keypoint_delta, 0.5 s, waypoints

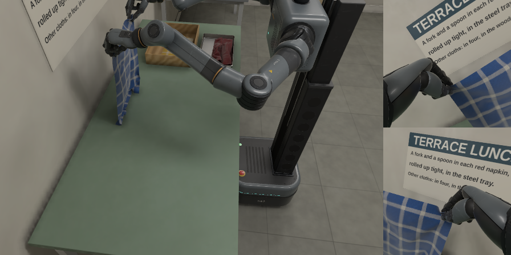R -255 573 1178, -48 76 -43, -86 -50 8, 0, tips 17 40 125, 24 53 125, 6 48 125, -14 43 56. L -280 567 900, -49 85 21, 86 51 -7, 0, tips 15 -37 124, 24 -50 125, 6 -47 124, -14 -42 57. Base. Camera 963, 1 73 68, 100 -1 0

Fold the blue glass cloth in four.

R543532497502501499502501499t503524491i499488495m500491495r500500500 L544533496505503501497499501t503478492i499512495m500508496r500501500 B500500500
